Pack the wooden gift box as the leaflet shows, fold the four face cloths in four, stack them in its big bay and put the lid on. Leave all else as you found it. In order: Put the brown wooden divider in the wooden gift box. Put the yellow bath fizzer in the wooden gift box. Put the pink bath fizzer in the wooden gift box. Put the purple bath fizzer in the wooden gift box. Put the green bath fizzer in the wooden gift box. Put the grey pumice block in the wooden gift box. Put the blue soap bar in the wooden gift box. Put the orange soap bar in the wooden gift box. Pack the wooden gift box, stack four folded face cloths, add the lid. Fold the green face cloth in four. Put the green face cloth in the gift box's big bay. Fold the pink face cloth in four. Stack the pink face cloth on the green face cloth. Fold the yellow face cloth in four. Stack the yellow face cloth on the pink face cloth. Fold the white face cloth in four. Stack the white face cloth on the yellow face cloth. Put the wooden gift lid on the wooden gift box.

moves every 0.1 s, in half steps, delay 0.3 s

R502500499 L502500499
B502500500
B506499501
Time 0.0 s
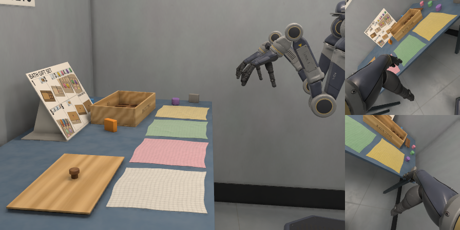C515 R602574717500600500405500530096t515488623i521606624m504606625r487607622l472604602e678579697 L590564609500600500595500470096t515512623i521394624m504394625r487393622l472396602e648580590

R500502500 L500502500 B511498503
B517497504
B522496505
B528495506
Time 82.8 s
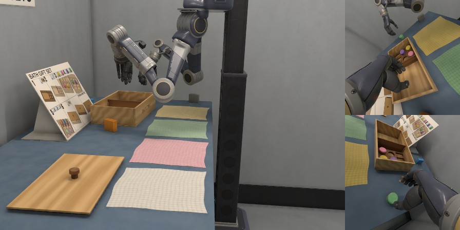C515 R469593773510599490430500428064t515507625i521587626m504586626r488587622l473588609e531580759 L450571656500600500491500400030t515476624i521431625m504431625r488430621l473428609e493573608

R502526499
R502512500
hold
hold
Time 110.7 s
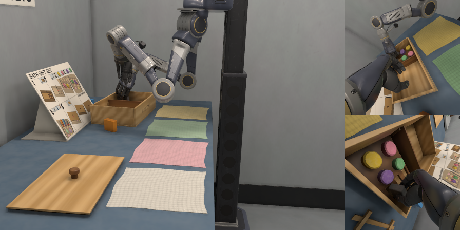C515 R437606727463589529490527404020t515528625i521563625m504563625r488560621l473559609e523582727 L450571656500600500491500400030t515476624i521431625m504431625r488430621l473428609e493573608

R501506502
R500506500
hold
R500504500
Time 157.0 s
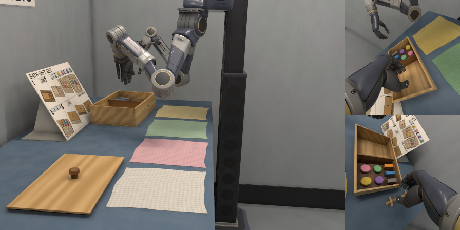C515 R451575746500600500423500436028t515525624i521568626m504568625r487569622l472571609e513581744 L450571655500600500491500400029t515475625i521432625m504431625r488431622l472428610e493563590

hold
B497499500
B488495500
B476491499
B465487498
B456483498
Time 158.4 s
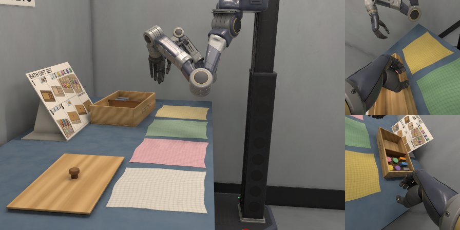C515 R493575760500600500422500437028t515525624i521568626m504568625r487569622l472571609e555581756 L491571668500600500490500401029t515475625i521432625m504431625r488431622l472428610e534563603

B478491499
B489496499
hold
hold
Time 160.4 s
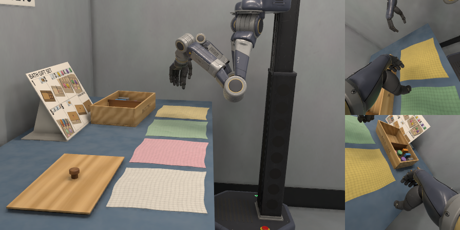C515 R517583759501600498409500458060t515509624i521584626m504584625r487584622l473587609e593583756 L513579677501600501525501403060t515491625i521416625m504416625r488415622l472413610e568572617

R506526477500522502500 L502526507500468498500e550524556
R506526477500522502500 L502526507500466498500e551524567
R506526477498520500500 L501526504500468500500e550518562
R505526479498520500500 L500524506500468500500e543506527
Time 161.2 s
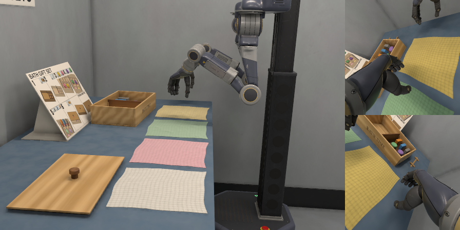C515 R519594749500600496401500489060t515509624i521584626m504584625r487584622l473587609e611581754 L513590680502600503569501428060t515491625i521416625m504416625r488415622l472413610e589581637

R505544474498520501500 L501532513500468498500e498486460
R504544476498518500500 L500536516500468500500e495490472
R503540482500516500500 L499538518502468500500e492494482
R503534488500510500500 L501538519502468499500e488498491
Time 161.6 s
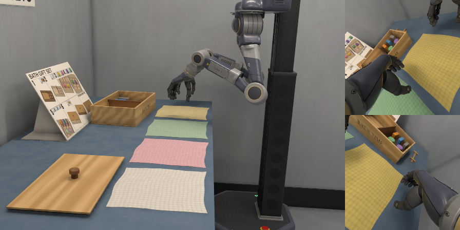C515 R520602744500600495400500505060t515509624i521584626m504584625r487584622l473587609e618579755 L513596681502600504585501447060t515491625i521416625m504416625r488415622l472413610e591578625

R503528495 L501538521502468499500e485500500
R502526500 L500538516500474500500e484498498
R501526502 L501538513500482500500e482496491
R502526500 L501540504500490500500e480492480
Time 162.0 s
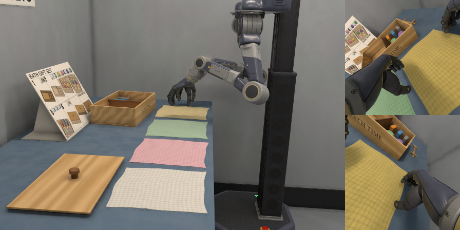C515 R521610739499600495401500516060t515509624i521584626m504584625r487584622l473587609e621578756 L513604685501600505595500469060t515491625i521416625m504416625r488415622l472413610e590577621

R500522500 L500538500e480488474
R500516500 L500532500e481488477
R500512500 L500526500e486492484
L502518500e489494487
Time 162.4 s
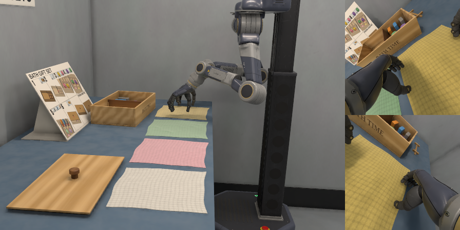C515 R521616739499600495401500516060t515509624i521584626m504584625r487584622l473587609e623577756 L513613688501600505599500484060t515491625i521416625m504416625r488415622l472413610e586576619

R502506500 L502510500e488494489
hold
hold
hold
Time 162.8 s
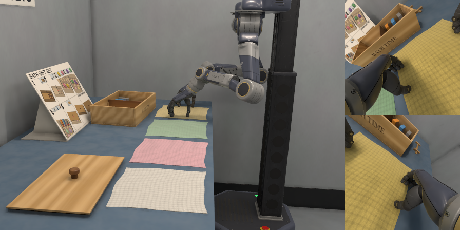C515 R521618739499600495401500516060t515509624i521584626m504584625r487584622l473587609e623577755 L512618688501600505599500484060t515491625i521416625m504416625r488415622l472413610e582574615

hold
Rm500501500
hold
Rm500501501
Rm500501501
hold
R502506500500500500500 L502504500500500500500
R502506500500500502500 L502504500501500502500m500500501
R502506500500500502500m500502501 L502506500501500502500
R502506500501500502500 L502506500501500502500
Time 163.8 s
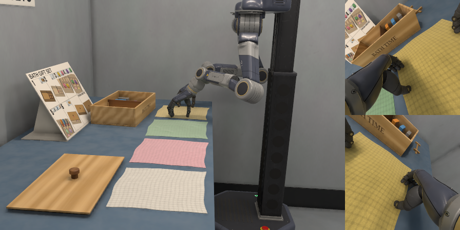C515 R521618739499600495401499516060t515509624i521584626m504584625r487584622l473587609e623577755 L512618687500600505599501484060t515491625i521416625m504416625r488415622l472413610e581573614

L500506500500500502500
hold
hold
Rt500504501i500497500m500497500r500497500l500498500 Lt500497500i500503500m500504500r500503500l500502500
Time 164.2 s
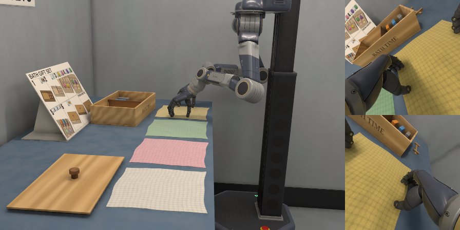C515 R521618739496600495401497516060t515509624i521584626m504584626r487584622l473587609e625577755 L513618688498600506599503484060t515491624i521416625m504416626r488415622l472413610e582573613

Rt500506501i500496500m500495500r500495500l500496500 Lt500495500i500505500m500506499r500505500l500504500
Rt500505500i500495500m500495500
Rt500504500i500495500m500494500r500495500l500497500 Li500505500m500506500r500505500l500503500
Ri500495500m500494500r500495500l500497500 Lt500495500i500505500m500505500r500505500l500504500
Rt500505500i500495500m500494500r500495500l500497500 Li500505500m500505500r500505500
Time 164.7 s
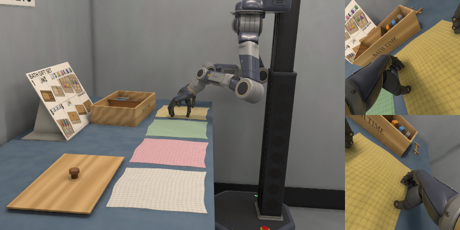C515 R521618739497600496401497516057t515510625i521582626m504583626r487582622l473584610e625577755 L513618688498600506599503484058t515491624i521418625m504418626r488418622l472416610e582573614

Ri500494500m500494500r500494500l500497500 Li500505500m500505500r500505500l500503500
Ri500494500m500494500r500494500l500497500 Lt501494500i500505500m500505500r500505500l500503500
Ri500494500m500493499r500494500l500497500 Li500505500m500505500r500505500l500504500
Ri500494500m500493499r500494500l500497500 Li500505500m500505500r500505500
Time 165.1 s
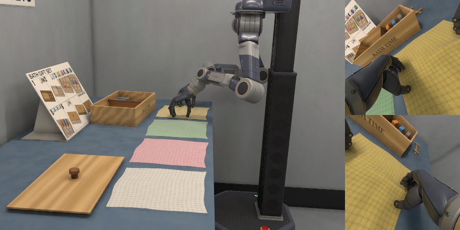C515 R521618739497600495401497516051t515510625i521576626m504577626r487576622l473580610e625577755 L513618688499600506599502484050t514490624i521424625m504425625r488424622l472420610e582573614

Rt500506500i500494500m500493499r500494500l500497500 Lt500498500i500505500m500505500r500505500l500504500
Rt500506500i500494500m500495500r500494500l500496500 Li500505500m500505500r500505500l500504500
Rt500507500i500494500m500495500r500494500 Li500505500m500506500r500505500l500504500
Ri500494500m500495500r500494500l500496500 Li500505500m500506500r500506500l500504500
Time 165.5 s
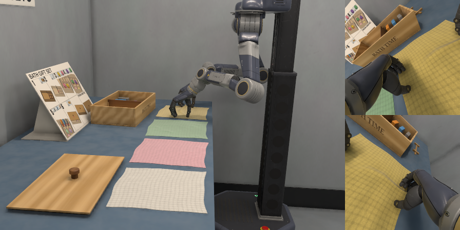C515 R521618739497600496401497516043t515511625i521568626m504570626r487568622l473577609e625577755 L513618688499600506599502484044t515490624i521430625m504430625r488430622l473424610e582573614

R500508500500500502500t500503500i500494500m500495500r500494500l500496500 Li500506500m500506499r500506500l500505500
Ri500493500m500495500r500494500l500496500 Li500506500m500502499r500506500l500505500
Ri500493500m500495500r500494499l500495500 Li500506500r500506500l500505500
Ri500493500m500495500r500494499l500495500 Li500506500r500506500l500506500
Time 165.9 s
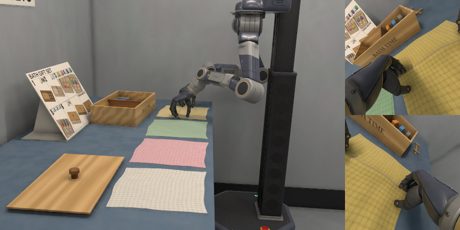C515 R521618739497600495401498516036t515512625i521561626m504564625r487561622l473572609e625577755 L512618688498600506599503484040t515490624i521437626m504434626r488436622l473429610e582573614

Ri500493499m500495500r500494500l500495500 Li500506500m500499500r500506500l500506500
Ri500494498m500494500r500495500l500494500 Li500507499r500506500l500506500
Rm500494500r500495500l500494500 Li500507499r500506499l500506500
Rm500494499l500494500 Li500506499r500506499l500506500
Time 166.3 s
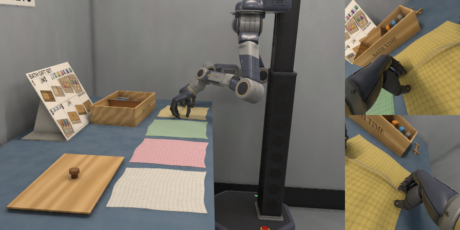C515 R521618739496600495401497516029t515511625i521553626m504558626r487553621l472566610e625577755 L513618688498600506599503484034t515489624i521443626m504436625r488444622l473435610e582573614

Rt501512499m500498499l500491500 Lt501488499i499502499m500501500r500499500l500505500
Rt501523497i499494498m500495497l500490500 Lt502477497i499507497m500505499
Rt502534492i499489495m500493496 Lt503466493i498511495m500508498r500497500l500502499
Rt503536491i498487494m500492497 Lt503468491i499513494m500509497r500501500l500503500
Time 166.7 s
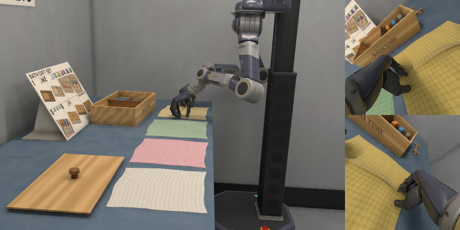C515 R521618739496600495401496516023t515512625i521547624m504553626r487547622l472559610e625577755 L513618688498600506599502484030t515489624i521451625m504436625r488451621l472443610e582573614

Rt502524492i498491495m500492498 Lt501479493i499510495m500509497r500504500l500504500
Rt503519494m501493499 Lt502483495i501511495m500507499l500504500
Rt503519493 Lt502483494m501506499
Rt504520493m501494498 Lt503482494m501505500
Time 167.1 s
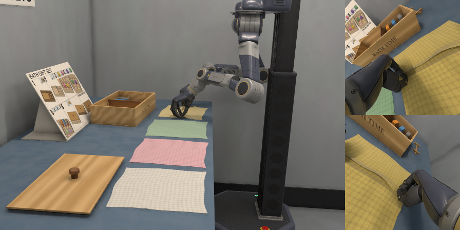C515 R521618739496600495401497516000t515535621i522542623m504547623r488546621l472550610e625577755 L512619688498600506599503484001t516465621i518457623m504443623r488449622l473447609e582573614

Rt504520492 Lt503481493m500505499
Ri498489494 Lm500505499
Lt503480492m500506498
hold
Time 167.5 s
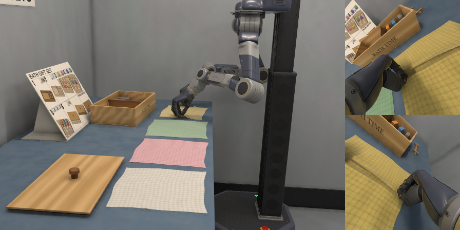C515 R521618739496600495401496516000t514537622i521544623m505544624r487547621l472549610e625577755 L512619688498600506599503484000t515463621i520455624m505449623r488453622l473451609e582573613

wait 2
R502500500 L500498500
R502494500 L500490500
R498484501 L498482501
R498476501 L496474501
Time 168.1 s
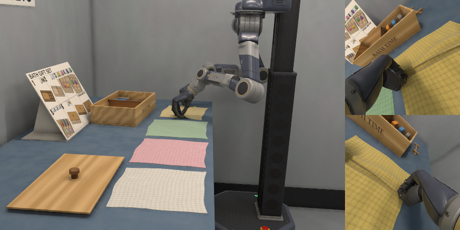C515 R521618739496600495401496516000t514537622i520544623m505544624r487547621l472549610e625577755 L512618688498600506599503484000t514463622i520455624m504450624r488453622l473451609e582573613

R498472500 L498472501
R498474500i499486493m500496497 L498474501
R496478501 L498480501
R498486500 L498486501
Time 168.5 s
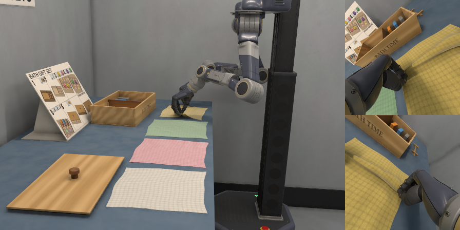C515 R520615740496600495401497516000t514539621i520545624m505543624r487547621l472549610e624577755 L512615687498600505599503484000t514463622i520455624m504450624r488453622l473451609e581573614

R500494500i499490495m501500498r500504500l500502500 L500494500
Rl501504500
Rt504514495i499491496m501501499
Rt502504498i500496498m500501500
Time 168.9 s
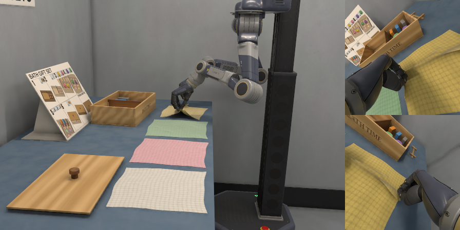C515 R520610740496600495401497516000t514539621i520546624m503543623r487547621l472549610e622578756 L511610688498600506599503484000t514463622i520455624m504450624r488453622l473451609e581574616

Rt501495501i501500500m500503501
Rt501491501i501502500m500503501
Rt500493502
Rt501500500i500499500m500501500
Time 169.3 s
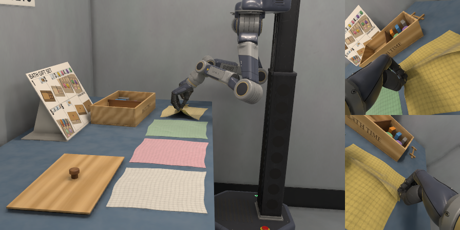C515 R520609740496600495401497516000t514540621i520548625m504546624r487550621l473553610e622578756 L511609688498600506599503484000t514463622i520455624m504450624r488453622l473451609e581574616

Rt502513496i499493497m500497498
Rt500502502i500502501m500501501
hold
Rt500499502i500503501 L500500502
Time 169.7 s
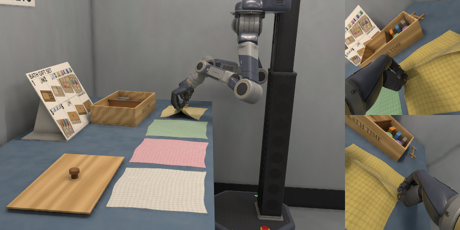C515 R520609740496600495401497516001t515533623i521549625m504549625r487551621l473553610e622578756 L511609688498600506599503484000t514463622i520455624m504450624r488453622l473451609e581574615

Rt500505501
Ri500499500
Rt500505500
Rt501507497i499496498m500499499
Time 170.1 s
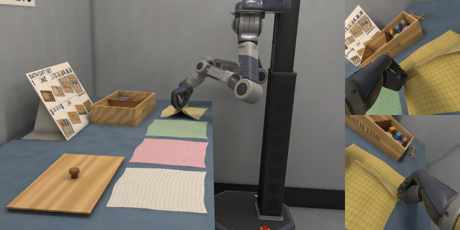C515 R520609740496600495401497516000t514535624i521551626m504550625r487551621l473553610e622578756 L511609688498600506599503484000t514463622i520455624m504450624r488453622l473451609e581574616

Rt502512495i499493497m500497498
Rt502516494i499491496m500496498
Rt502510497i499494498m500498499
Rt501506498i499497499m500501500r500503500l499502500
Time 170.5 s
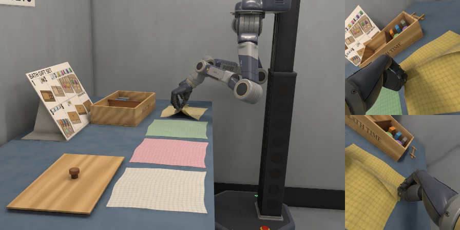C515 R520609740496600495401497516000t515540625i521551626m504550625r487551621l473553610e622578756 L511609688498600506599503484000t514463622i520455624m504450624r488453622l473451609e581574616

Rt501493500i500509501m500509501r500509501l499507500
R502502500t500480501i501519501m500519501r500520501l499518500
Rt500475501i501522500m500522501r500522500l500519500
Rt500481500i500517499r500515499
